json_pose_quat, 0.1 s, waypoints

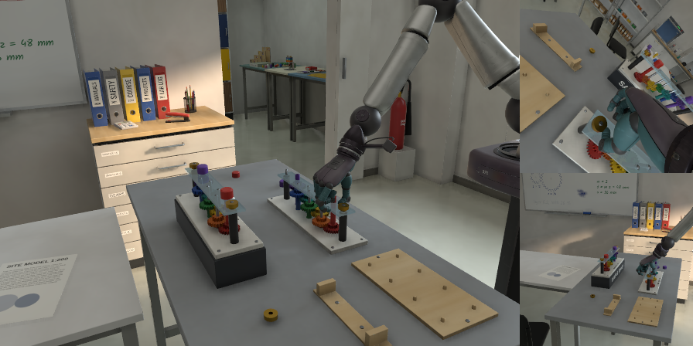R 506 -171 94, 0 0 -100, 99 15 -1, 19, tips 11 22 107, 17 70 108, 6 44 74, -10 40 66, -21 39 60. Base. Camera 1059 592 532, -39 -86 -34, -90 43 -4
{"arm": {"position": [0.506, -0.171, 0.094], "rotation": [0.000, -0.651, -0.759, 0.003], "gripper": 0.019, "thumb": [0.011, 0.022, 0.107], "index": [0.017, 0.070, 0.108], "middle": [0.006, 0.044, 0.074], "ring": [-0.010, 0.040, 0.066], "little": [-0.021, 0.039, 0.060]}, "base": [0.000, 0.000, 0.000]}

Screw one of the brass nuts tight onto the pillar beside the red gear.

{"arm": {"position": [0.493, -0.141, 0.094], "rotation": [0.002, -0.645, -0.764, 0.000], "thumb": [0.017, 0.023, 0.107], "index": [0.017, 0.071, 0.107]}, "base": [0.000, 0.000, -0.002]}
